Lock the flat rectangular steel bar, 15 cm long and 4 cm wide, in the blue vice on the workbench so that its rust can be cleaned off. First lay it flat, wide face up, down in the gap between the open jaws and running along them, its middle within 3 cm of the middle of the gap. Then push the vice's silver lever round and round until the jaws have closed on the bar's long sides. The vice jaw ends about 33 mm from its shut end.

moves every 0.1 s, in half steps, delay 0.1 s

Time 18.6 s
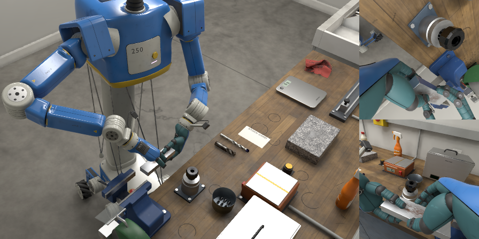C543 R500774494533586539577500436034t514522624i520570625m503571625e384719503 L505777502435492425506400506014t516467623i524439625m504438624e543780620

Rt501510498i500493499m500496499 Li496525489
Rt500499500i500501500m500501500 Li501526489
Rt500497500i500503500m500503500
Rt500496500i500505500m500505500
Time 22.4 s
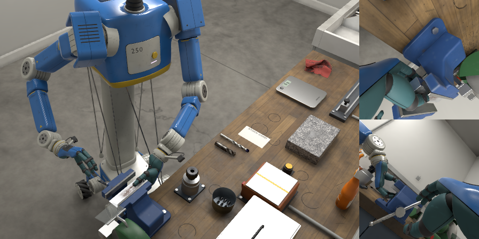C543 R438792491564555446541416464059t517511625i521585625m504584626e368755594 L481787471435484426512401511014t515467624i522438625m505437625e536770590

Rt553547483i504545484m500533499
Rt545566464i504546479m500553488
Rt510571454i503534480m501554477
Rt487553463m501535478
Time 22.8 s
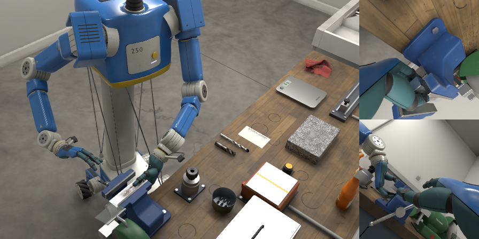C543 R438792491564555447541416464050t574564602i525630609m504628621e368755594 L481787471435484426513401511014t515467624i522438625m505437625e536770590

Rt489524481i501508493
Rt491507497i501502498m500501499
Rt497494509i502492507m500465521
Rt490488515i503484513m500410512
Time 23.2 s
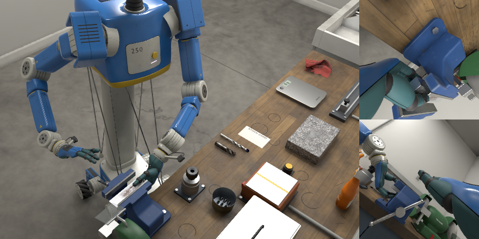C543 R438792491564555447541416464029t561601576i526640601m505649606e368755594 L481787471435484426513401511014t515467624i522438625m505437625e536770590

Rt481482516i502474518m501395468
Rt477483511i501479513m501429439
Rt482491504
Rt491497499i500494503
